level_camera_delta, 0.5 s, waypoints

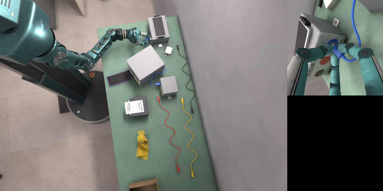R 21 1197 639, 79 61 10, -61 79 2, 14, tips 0 -15 152, 14 8 152, -13 8 152. Base. Camera 1253, 0 98 19, 100 0 0

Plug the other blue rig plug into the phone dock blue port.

R504501502500500500494t500509500i500500500m501500500 B500500500
